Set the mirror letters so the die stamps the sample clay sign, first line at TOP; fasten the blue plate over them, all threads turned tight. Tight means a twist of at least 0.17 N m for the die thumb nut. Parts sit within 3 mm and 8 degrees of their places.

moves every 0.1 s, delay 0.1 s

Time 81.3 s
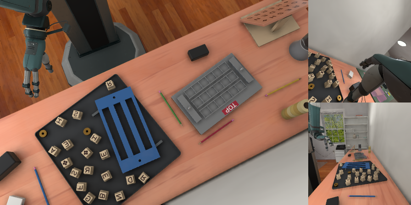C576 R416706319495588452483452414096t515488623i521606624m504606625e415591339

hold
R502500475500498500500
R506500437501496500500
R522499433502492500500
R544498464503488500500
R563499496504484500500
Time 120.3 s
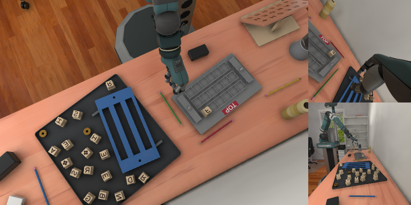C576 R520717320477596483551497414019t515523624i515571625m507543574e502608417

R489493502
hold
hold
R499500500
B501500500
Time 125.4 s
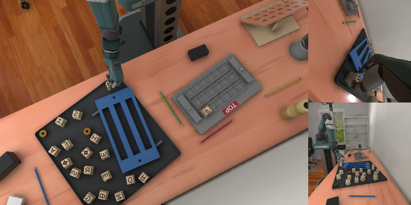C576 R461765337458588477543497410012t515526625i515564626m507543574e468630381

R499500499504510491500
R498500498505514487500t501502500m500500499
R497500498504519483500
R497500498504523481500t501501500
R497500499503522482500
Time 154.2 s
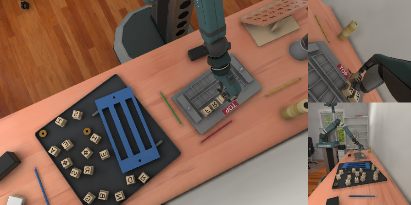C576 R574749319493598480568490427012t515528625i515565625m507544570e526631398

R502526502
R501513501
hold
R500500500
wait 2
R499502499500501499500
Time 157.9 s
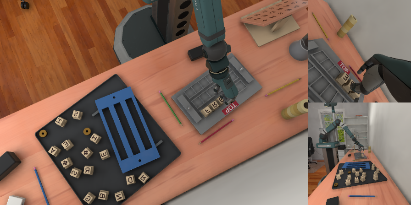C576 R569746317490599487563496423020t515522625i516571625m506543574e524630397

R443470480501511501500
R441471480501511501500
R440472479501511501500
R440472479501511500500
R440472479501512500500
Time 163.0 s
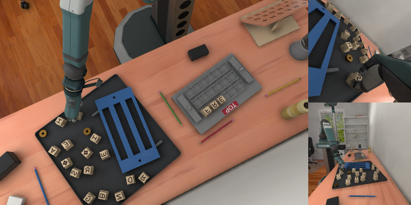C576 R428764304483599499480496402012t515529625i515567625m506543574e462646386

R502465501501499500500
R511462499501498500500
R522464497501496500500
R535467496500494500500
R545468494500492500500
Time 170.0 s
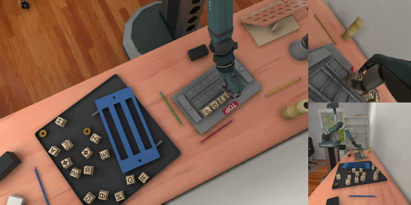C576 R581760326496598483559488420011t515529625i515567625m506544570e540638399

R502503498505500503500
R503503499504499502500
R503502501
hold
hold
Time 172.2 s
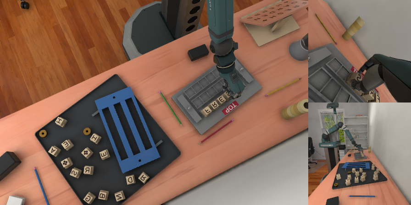C576 R581760326495598483559489420011t515529624i515567625m506544570e541638399

R499500500
R500502499503500501500
R501504498505500503500
R502504499505500503500
R502503500
R502502501501500501500
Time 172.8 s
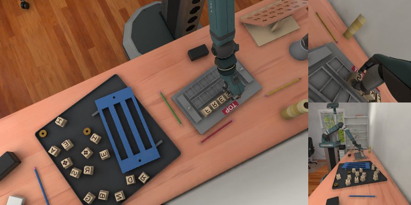C576 R582761325493599488560495420011t515529624i515567625m506544570e541639399

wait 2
R500501500500500500500
hold
Rt500501500i500499500
Rt500499500i500501500
Rt500497500i500504500
Rt500496500i500504500
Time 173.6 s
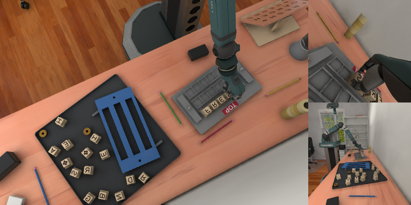C576 R582761325492599489560496420012t515528624i515568625m506544570e541639399

hold
Rt500496500i500501500m500500502
hold
R500499501m500500502
R500492501m500500502
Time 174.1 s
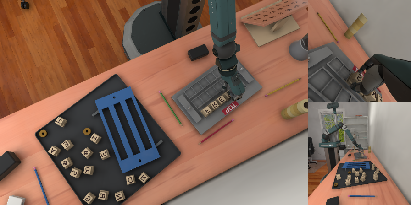C576 R582762325492599489560496420019t515524624i515571625m506543571e541640399

R499484500m500500502
R498473499m500500502
R494465497500502500500
R483463490501505499500
R470465481502509498500
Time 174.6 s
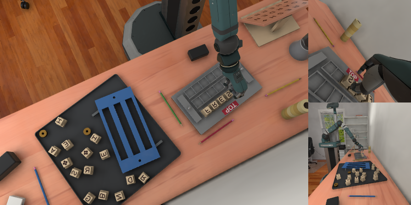C576 R580750325492599489559496419019t515523624i515571625m506543574e539633402

R459467474502512498500
R453468471502513498500
R450470470502514498500
R449471468502514497500
R448472468502514497500
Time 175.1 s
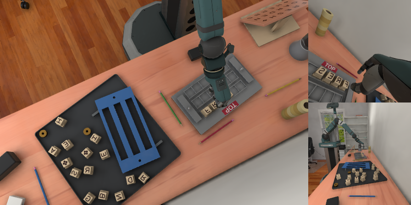C576 R559734312495600494539497408019t515523624i515571625m506543574e528626404

R447472468501514497500
R447472469501514497500
R448472469501513497500
R452475472501512498500
R458478475501510498500
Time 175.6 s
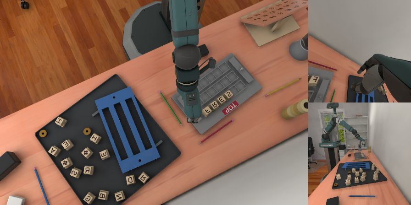C576 R534720296499600498516498401019t515523624i515571625m506543574e517625402

R468483482500508498500
R478489488500505499500
R488495494
R495498498500501500500
hold
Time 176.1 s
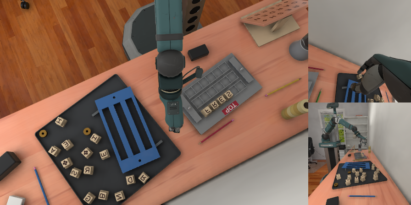C576 R522713288501600499506499400019t515523624i515571625m506543574e511627399

hold
R493503499500501500500t501493500i500506500
R484508498500504499500
R471514497499507498500t500494500
R460519496499509498500
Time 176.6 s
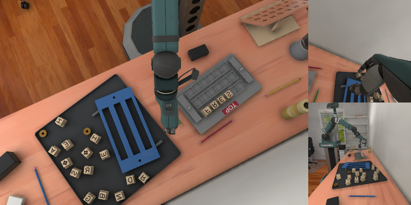C576 R518715288502600499502499400027t515518624i515576625m506543574e510628399

R450524495499511498500
R444527494499513497500
R441528495499513497500
R440528495499513497500
R440528495499513497500
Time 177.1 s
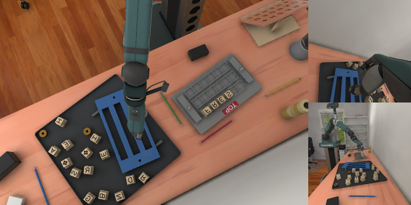C576 R492728285506600496481498402029t515516624i515577625m506543574e501634394

R440528494498513497500
R440528495498512498500
R441529495498512498500
R445529495498511498500
R450529496498510498500
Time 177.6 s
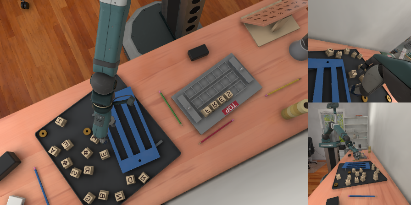C576 R463743282510599492460497409029t515516624i515577625m506543574e488647388

R460530497498508498500
R470531498498506499500
R483528499499503500500
R493521500
R498512501
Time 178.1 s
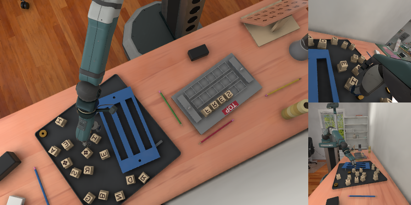C576 R448758280511599490450496413029t515516624i515577625m506543574e479663385

hold
hold
R500499500
R500500500t500506500i500495500
R500505499
R500510499
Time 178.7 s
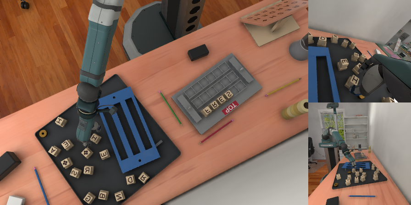C576 R448760280511599489450496413028t515517624i515577625m506543574e479666385

R499513499t500504500i500496500
R499512500t500504500i500496500
R499507500500501499500t500504500i500496500
Rt500504500i500496500
R500500500500500500500t500504500i500496500
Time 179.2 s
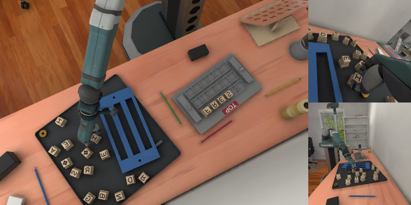C576 R447765280511599489450496414017t515524624i515570625m506543574e479670384

Rt500504500i500496500
Rt500505500i500495500
Rt500501500i500499500
R500500500501497502500
R501500499503492505500m500500499
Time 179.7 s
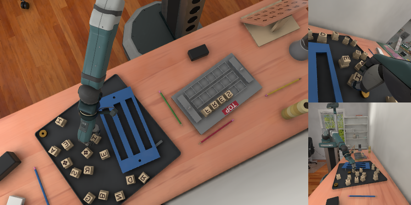C576 R447765280511599490450496414012t515528625i515567626m506543574e479670384

R502501499505486510500
R503501499506480514500
R503501499505478516500m500500499
R503501499504478516500
R503501500502483513500
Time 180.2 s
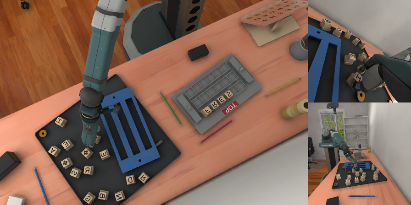C576 R448765280491600498478496403012t516528625i516567626m506543573e480672383

R502501500501488509500
R501500500501494505500
R501499500
R500493501
R500484501
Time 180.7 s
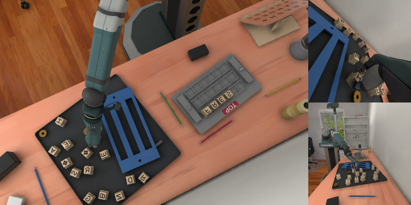C576 R448765280480598498493497400013t515528625i516567626m506543572e481672383

R500472500
R503464500
R512461501500499500500
R524463503500497499500
R538466505501496499500
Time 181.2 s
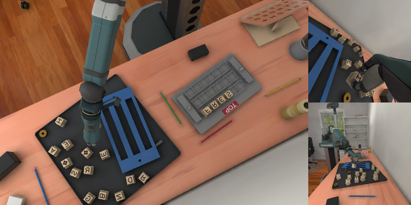C576 R451750280480598497494496400013t515528625i516567626m506543572e482660385

R548467506501494499500
R554469507501493499500
R557471507501493499500
R559474507501493498500
R560474507501493498500
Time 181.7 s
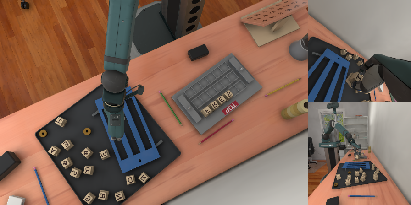C576 R476734283482598496505497400013t515528625i516567626m506543572e493642390

R560474508502492499500
R561474508502492499500
R561475507501492499500
R560475506501492499500
R555476506501492499500
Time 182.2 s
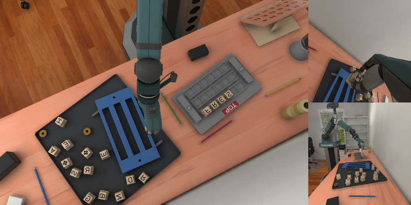C576 R506721287485599496519499402013t515528625i516567626m506543572e505631396

R549479506501493499500
R537484505501495499500
R525490503501497499500
R513495501
hold
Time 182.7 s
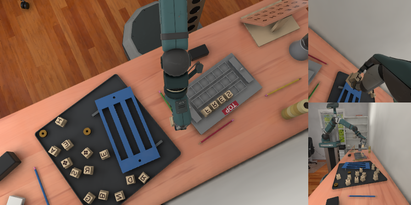C576 R525713289486599496528500404013t515528625i516567626m506543572e513627400

hold
hold
B499500500
B491500500
B480500500
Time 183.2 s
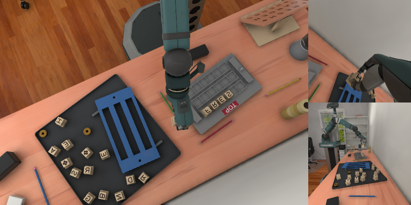C576 R526713290486599496528500404013t515528625i516567626m506543572e513627400

B473500500
Rt499501499 B478500500
hold
Rt500502499i500498499
Rt500502500
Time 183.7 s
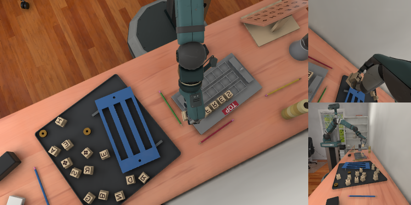C576 R534713294486599496528500404013t515528624i516567626m506543572e522627404

R501499501
hold
hold
hold
R506502504500499500500t501503499i500497500
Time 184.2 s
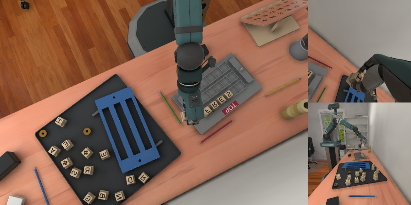C576 R534713294486599496528500404012t515528624i516566625m506543572e521627404

R513506509499497500500t501504499m500500499
R524511517498495500500m500500498
R533516523498493501500i500496499
R542519529497491501500m500500498
R547523532497490501500
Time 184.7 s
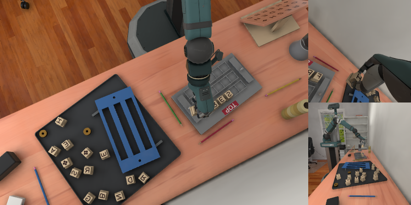C576 R544718301486599492536498407011t515528624i515566625m506543571e524624406

R549524534497489500500
R550524534497489500500
R550524535497488500500
R550525535497488500500
R547527533497489500500
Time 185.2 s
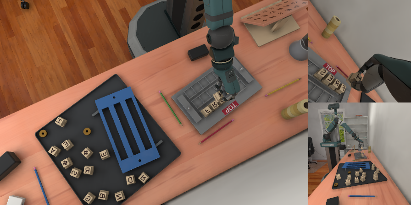C576 R569730318487598484553493416011t515528624i515566625m506543570e534622411

R544528531497490500500
R538530527497491500500
R531531522498492500500
R521535514499495500500
R512537508
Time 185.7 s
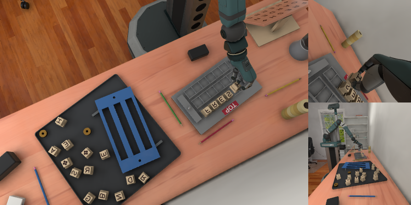C576 R587745331490597477567489426011t515528624i515566625m506543570e544627410

R505532503
R502523501
R501511501
R500504501
hold
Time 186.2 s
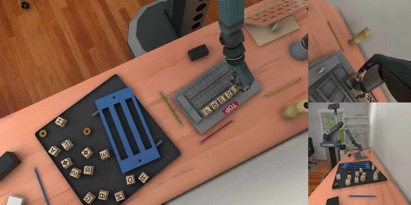C576 R589757332491597477567489427011t515528624i515566625m506543570e549635405

hold
R500502500499500499500
R500505500498500499500
R500507500
R500505500
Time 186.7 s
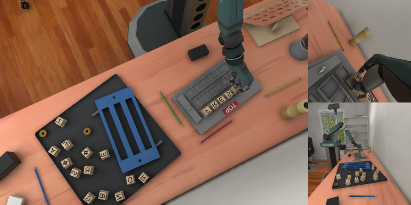C576 R589759332492597476567487427011t515528624i515566625m506543570e549636405

R500503501
R500501502
hold
R500500501
R501502500503500501500
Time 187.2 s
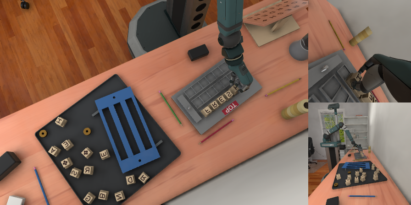C576 R589760332492597476567487427011t515528624i515566625m506543570e549637404

R501504498505500503500
R500504496505500503500
R499503496
R499501498501501500500
hold
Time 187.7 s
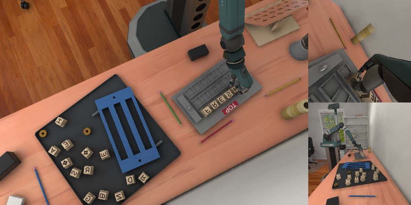C576 R589762331489598481567494426011t515528624i515566625m506543570e550639403

hold
R500501499
Rt499503499
R500502499
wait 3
Rt500502500i500498500
Rt500501500i500500501
Rt500498500i500502500
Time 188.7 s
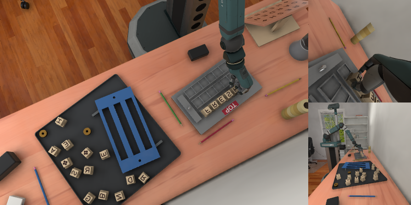C576 R589762331489598482567493426012t515528624i515566625m506543570e550639403

Rt500496500i500504500
R500501499
Rm500500501
R500500500m500500502
Rt501499500i500501500
R500496501m500500502
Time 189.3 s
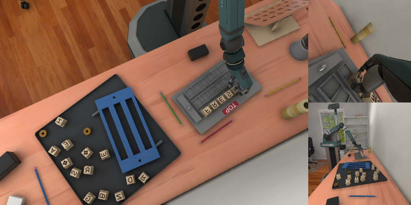C576 R589762330489598482567494426018t514524624i515570626m506543571e550639403

R500489500m500500502
R499480500m500500502
R499471500m500500502
R492466495501503499500
R481464486502507498500
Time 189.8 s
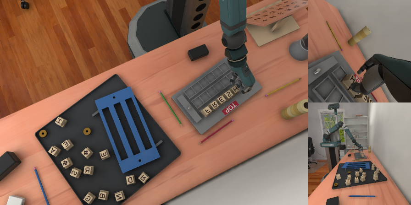C576 R589753330489598482567493426019t515523624i515571626m506543573e548634406

R470465479503512496500
R462466473503515495500
R457467470503517495500
R454469468503517495500
R453470468503518494500
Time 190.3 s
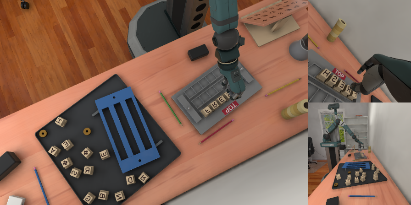C576 R572736318493599489547493412019t515523624i515571626m506543574e538626408

R452470468503518494500
R452470469503517494500
R452471469502517494500
R455473470502516494500
R459476473502514495500
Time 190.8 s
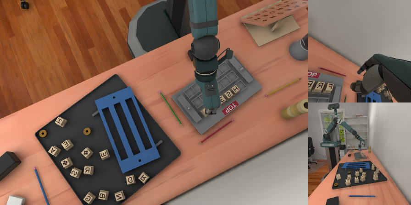C576 R550721303502600495517494402019t515523624i515571626m506543574e527624407

R467481479501511496500
R476486486500508497500
R485491492
R493496496500501500500
hold
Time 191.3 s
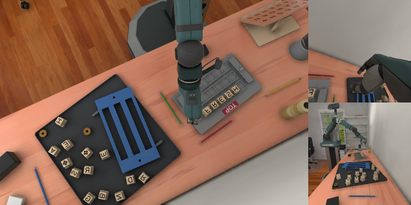C576 R537714294507600496502496400019t515523624i515571626m506543574e522625405

R500500500500500500500
R500500501
B504500500
B516500500
B532500500
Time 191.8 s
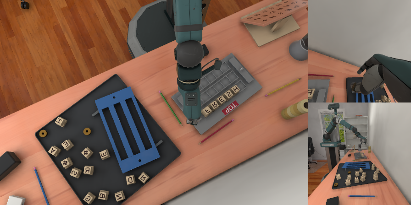C576 R537713294506600496502496400019t515523624i515571626m506543574e521625405

B546500499
B554500499
B555500499
B548500500
B536500500
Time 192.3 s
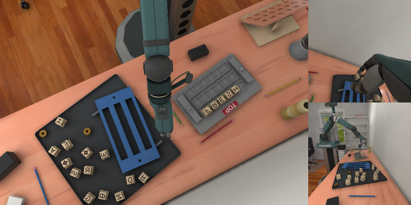C576 R514714283507600496502496400019t515523624i515571626m506543574e501625395

B519500500
hold
hold
hold
hold
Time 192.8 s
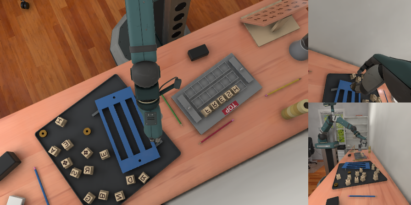C576 R509713280506600496502496400019t515523624i515571626m506543574e493625391

hold
hold
hold
hold
R493503499500502499500t500492501i500507500
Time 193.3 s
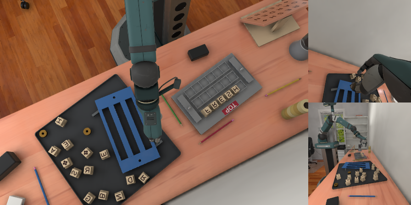C576 R508714280506600496502496400019t515523624i515571626m506543574e493625391

R486507498500504498500
R474514495499508497500t500494500
R464519493499511496500
R454525491499514495500
R447527490499515494500
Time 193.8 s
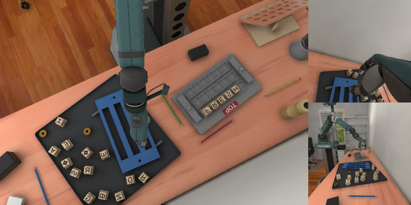C576 R497720278511599494489495401029t515516624i515578626m506543574e489628388

R444529490498516494500
R444529490498516494500
R444529490498516494500
R443529490498516494500
R443529491497515495500
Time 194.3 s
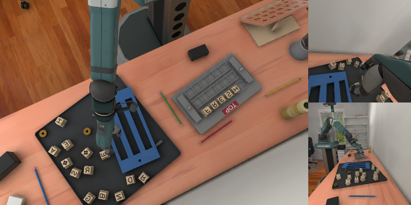C576 R470734272519597488461496408029t515516624i515578626m506543574e478638381

R445530491497515495500
R450530492497513495500
R455529493497512496500
R464530495498509497500
R474531496498507498500
